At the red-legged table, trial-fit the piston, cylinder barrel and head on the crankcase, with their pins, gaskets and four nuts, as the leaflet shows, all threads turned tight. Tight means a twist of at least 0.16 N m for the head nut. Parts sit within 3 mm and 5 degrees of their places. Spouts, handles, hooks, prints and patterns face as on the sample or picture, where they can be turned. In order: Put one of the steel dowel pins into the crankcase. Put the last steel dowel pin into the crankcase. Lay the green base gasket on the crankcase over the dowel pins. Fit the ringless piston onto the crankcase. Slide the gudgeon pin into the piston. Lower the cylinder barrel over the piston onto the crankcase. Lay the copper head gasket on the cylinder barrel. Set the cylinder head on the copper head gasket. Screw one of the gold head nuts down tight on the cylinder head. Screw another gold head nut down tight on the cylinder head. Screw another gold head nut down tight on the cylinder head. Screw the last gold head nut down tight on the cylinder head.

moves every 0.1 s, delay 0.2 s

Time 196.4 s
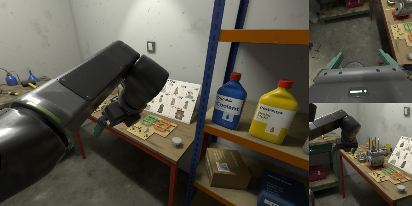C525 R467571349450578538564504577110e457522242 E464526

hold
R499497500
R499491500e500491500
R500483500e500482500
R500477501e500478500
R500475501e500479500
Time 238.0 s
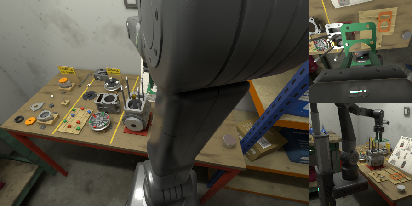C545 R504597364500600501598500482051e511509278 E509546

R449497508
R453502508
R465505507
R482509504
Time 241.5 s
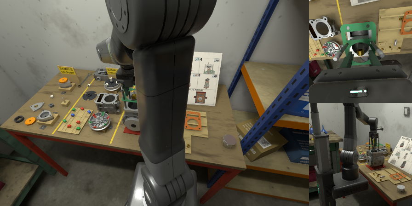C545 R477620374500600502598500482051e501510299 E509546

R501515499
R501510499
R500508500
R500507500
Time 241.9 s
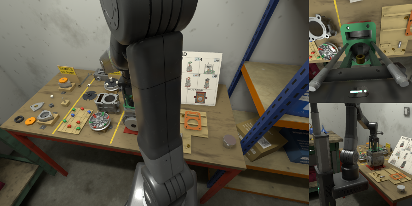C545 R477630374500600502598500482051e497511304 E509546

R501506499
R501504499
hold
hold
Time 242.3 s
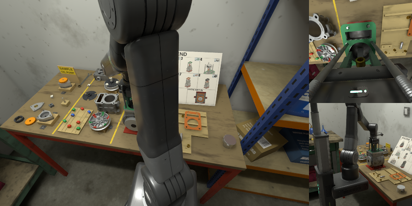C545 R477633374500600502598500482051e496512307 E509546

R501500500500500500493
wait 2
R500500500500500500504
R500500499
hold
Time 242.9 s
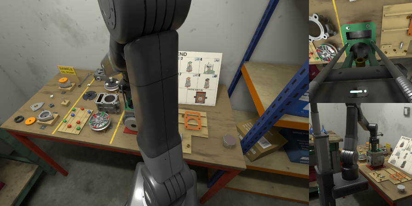C545 R477633374500600502598500482044e496512307 E509546

hold
hold
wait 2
R501489500
R501476500
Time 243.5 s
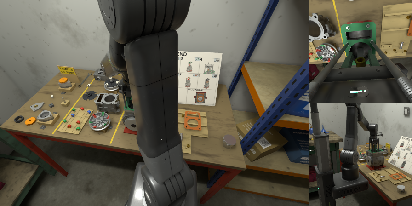C545 R477633374500600502598500482045e496512307 E509546

R501462499
R500452499
R500447499
R503449499501501500500
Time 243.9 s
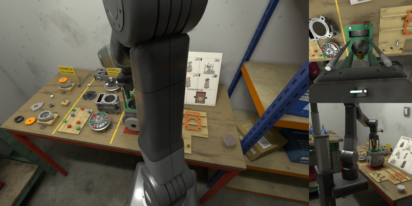C545 R477621374500600502598500482045e499511301 E509546

R515463496502506500500
R528480491502512499532
R540497487503516499500
R547509484504519498500
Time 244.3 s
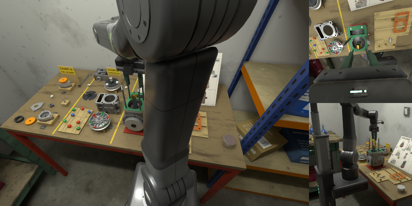C545 R481602372501600504597500476045e506509290 E509546

R550514483504521498500
R550515483504521498500
R550515483504521497500
R550515483503520496500
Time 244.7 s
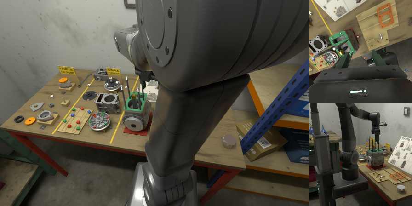C545 R501606366504600509586501449077e511509279 E509546

R550515483503520496500
R550515484503521496500
R550514483503521496500
R550514483502521495500
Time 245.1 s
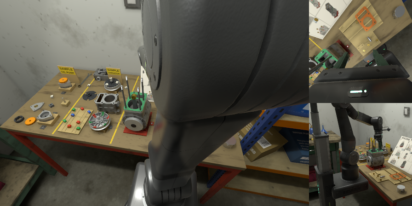C545 R522612358512599511567500426077e511510272 E509546

R550515483502521495500
R550516483502521495500
R550518485502521494500
R549522487501522494500
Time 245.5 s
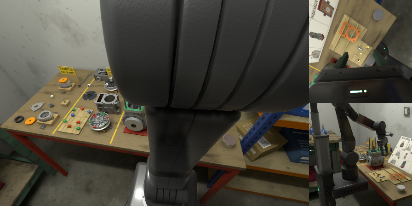C545 R544618351521597510540500409077e508510272 E509546

R547527490501522495500
R544532493500522495500
R541535497500521494500
R538538500500521494500
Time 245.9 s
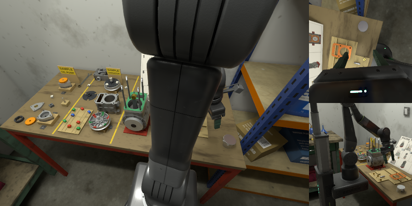C545 R562627345529596504513500401077e509509286 E509546

R536540502499521495500
R535540502499520495500
R533538502499519495500
R529535501499517496500
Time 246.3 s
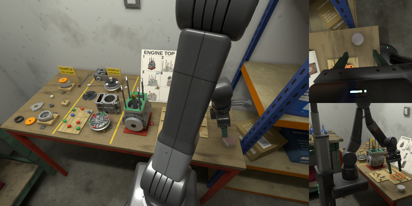C545 R581645345536593491477499403077e523513311 E509546

R521526501499513497500
R513515500499508498500
R505506500500503498500
hold
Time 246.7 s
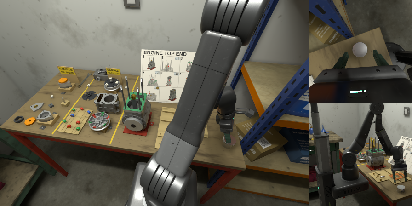C545 R592658345537591481456499410077e538523328 E509546

hold
R499499499500500500500
hold
hold
hold
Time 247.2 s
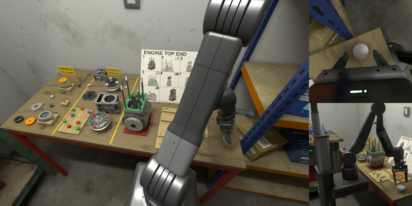C545 R593659345538591481454500411077e540524330 E509546

hold
hold
R498499499
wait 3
R502508498505500510500
R504516497509500518500
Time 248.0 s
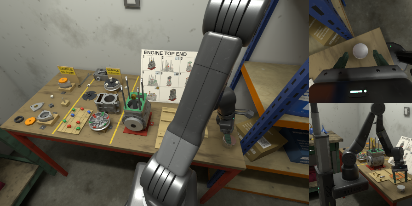C545 R592659345538591481454500411077e540524330 E509546

R505519498509500518500
R502518500507500514500
R500516500504500508500
R499512499
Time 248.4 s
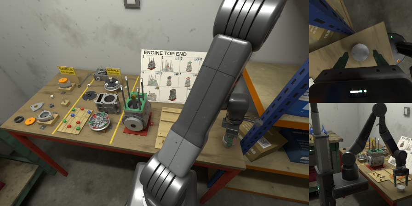C545 R594664344519598490454500411077e546526329 E509546

R498506499
hold
hold
hold
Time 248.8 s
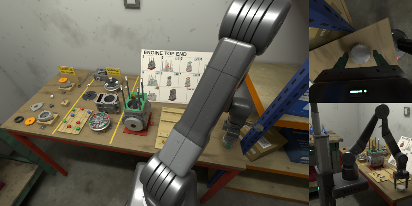C545 R594670344512599493454499411077e550529331 E509546

R500500500500500500496
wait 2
R499499499501500500496
hold
R499499499500500499496
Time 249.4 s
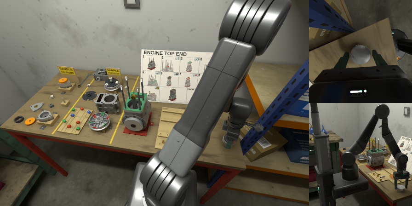C545 R594670344512599493454499411073e551529331 E509546

hold
R499499500500500500496
hold
R499499500500500500496
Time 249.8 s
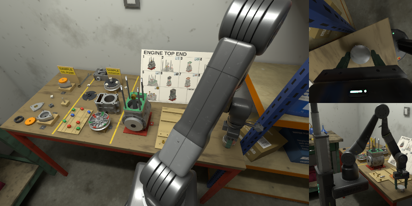C545 R594670344513599494454500411065e551529331 E509546

hold
hold
R499494499
R499484499500500500496
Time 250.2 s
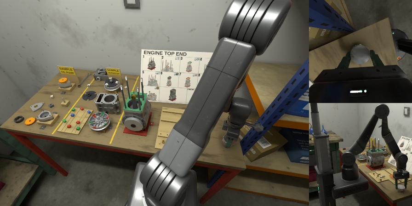C545 R594670344512599494454500411059e550529331 E509546

R495475500500498500500
R488469502500495500500
R477467505500490500500
R465467509500484500500
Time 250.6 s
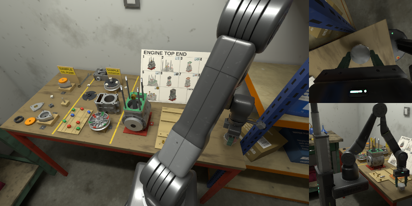C545 R593664344512599494455500410059e546525327 E509546

R457468510500481500500
R455469510500480500500
R454469511500479500500
R454469511500479501500
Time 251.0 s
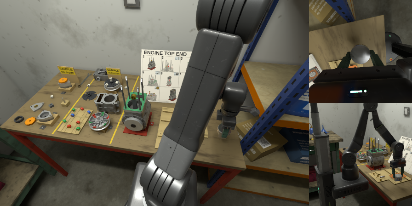C545 R580650348514599496475500403059e531516317 E509546

R455469511500479501500
R455469511500479501500
R454469511500479501500
R454469511500480501500
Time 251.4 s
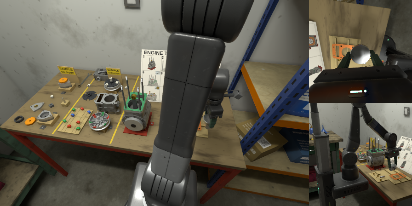C545 R561636353515599501507500400059e516511302 E509546

R455469511500480501500
R455469511500479501500
R455469512500479501500
R454469512500479501500
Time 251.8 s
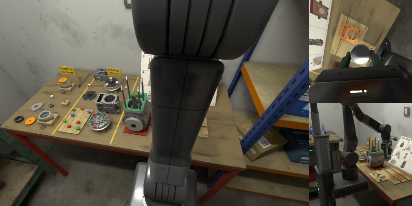C545 R541623358514599505537499407059e509509286 E509546

R454468512500479501500
R455468512500479501500
R455469512500479500500
R454469512500479500500
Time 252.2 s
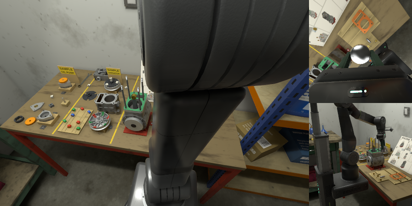C545 R522609363511599509564500423059e510509276 E509546

R454469512500479501500
R454469512500479501500
R452476512499479501500
R449489513499479501500
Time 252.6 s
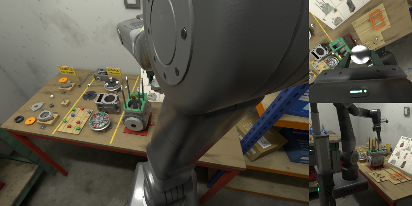C545 R502596367508599512585499447059e513509274 E509546

R455505512500481500500
R466520509500486500500
R480531506500492501500
R492537503500496501500
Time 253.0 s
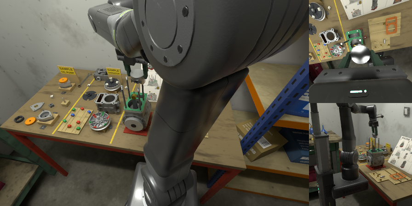C545 R482591372504599513597499475059e511509281 E509546

R499533501
R501524500
R501514500
hold
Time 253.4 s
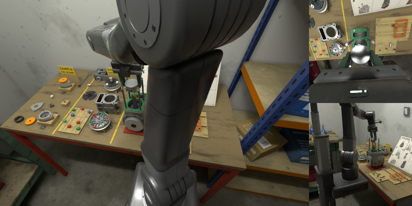C545 R476605374503599513599499483059e507509288 E509546

hold
hold
hold
R501500500
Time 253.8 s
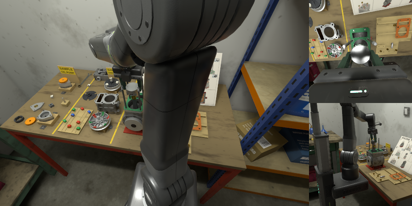C545 R477609374503599513599500483059e506509290 E509546

R502500500
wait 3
R500503500
R501507500
R501509500
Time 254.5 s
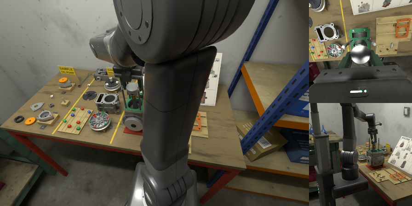C545 R477609374503599513599500483059e506509290 E509546

R501509500
R500508500
R500506500
R501504500
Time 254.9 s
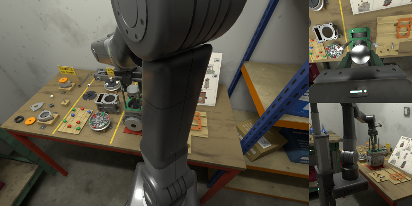C545 R477613374503599513599499483059e505509291 E509546

hold
hold
hold
R500503500
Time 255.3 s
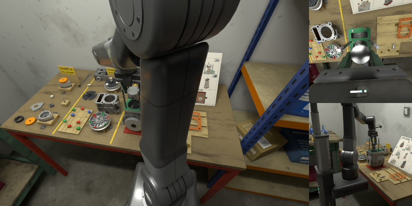C545 R477615374503599513599500483059e504509292 E509546

R500507499
R500509499
R501508500
R501505500
R501504500500501500500
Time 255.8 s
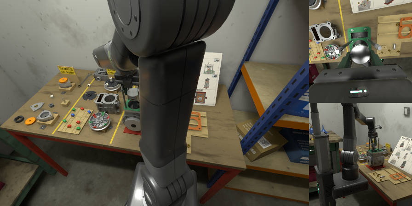C545 R477617374503599513599500483059e503509294 E509546

hold
hold
R501503500500498500500
R501502500500497500500
R501501500500500500500
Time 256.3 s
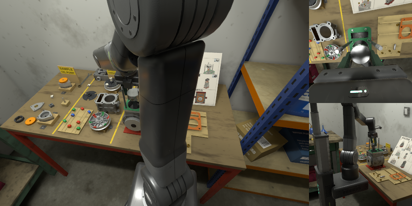C545 R477617374503599514599500484059e503509294 E509546

R501499499500504500500
R501498499500505500500
R501499499500506500500
R501500500500504500500
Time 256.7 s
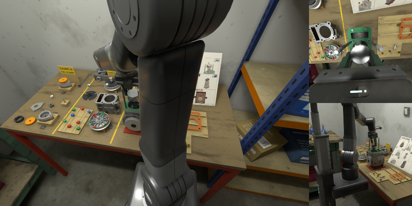C545 R477618374502599514599500484059e503509294 E509546

R501501500500500500500
hold
R501501500
hold
hold
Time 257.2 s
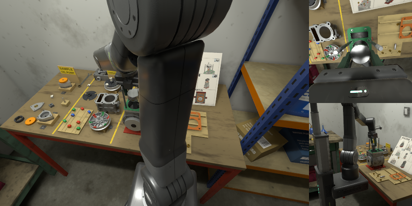C545 R477618374503599514598500482059e503509294 E509546

R501501500500500499490
R501501500500499500518
hold
R501501500500500500500
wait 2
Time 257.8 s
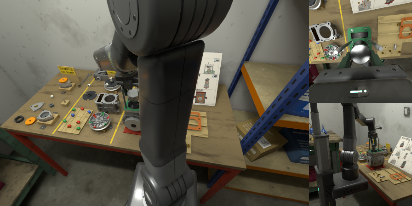C545 R477618374502599514599500483059e503509294 E509546

hold
R500499499
hold
hold
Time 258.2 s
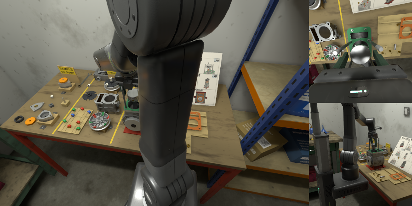C545 R477618374503599514598500483077e503509294 E509546

hold
R501491500
R501479500
R501466500
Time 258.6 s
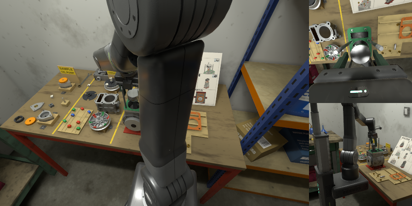C545 R477618374503599514598500483077e503509294 E509546

R500457499
R500455499
R500460500
R501472500
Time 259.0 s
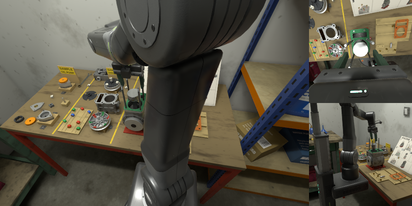C545 R477602374503599514598500483077e507509288 E509546

R501483500
R500493500
R500498500
hold
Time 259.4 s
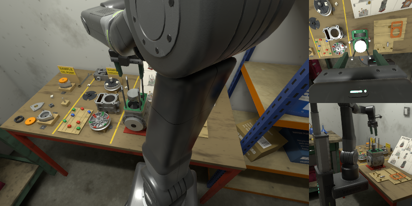C545 R477591374503599514598500483077e510509284 E509546

hold
B501502499
B501509499
B501518499
B501527499
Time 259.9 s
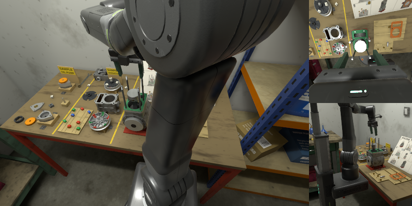C545 R477591374503599514598500483077e509509284 E509546

B502536498
B502544498
B502551498
B503557497
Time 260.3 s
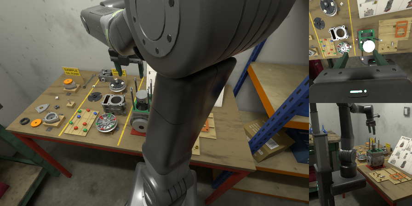C545 R477591374502599514598500483077e511509283 E509546

B504562497
B503566497
B503568496
B503568496
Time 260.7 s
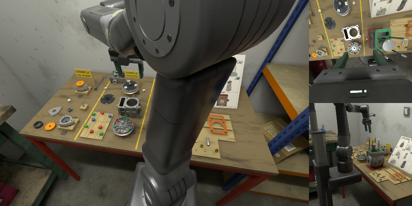C545 R477591374503599514598500483077e513509283 E509546

B504568497
B504567497
B503564496
B503560497
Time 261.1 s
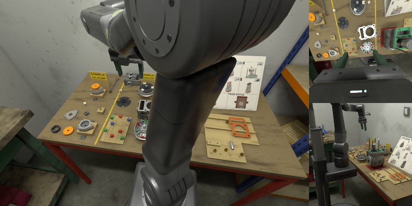C545 R477591374503599514598500483077e510509284 E509546

B503554497
B502548498
B502540498
B502532498
